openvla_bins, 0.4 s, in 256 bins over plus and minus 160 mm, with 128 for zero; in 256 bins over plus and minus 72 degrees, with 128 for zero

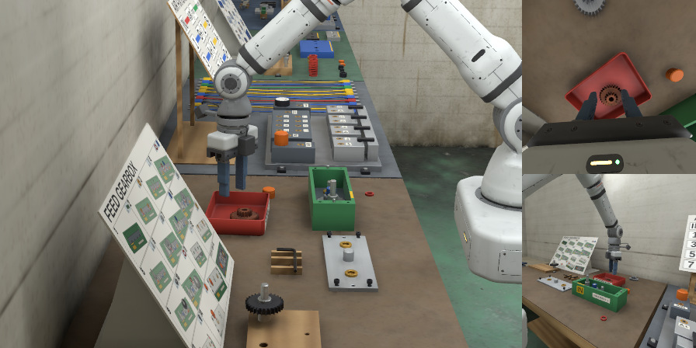R -58 26 1775, -2 95 32, 58 -25 77, 44. Base. Camera 672, 1 -95 -33

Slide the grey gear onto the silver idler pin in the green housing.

69 115 159 128 112 122 103 128 128 128
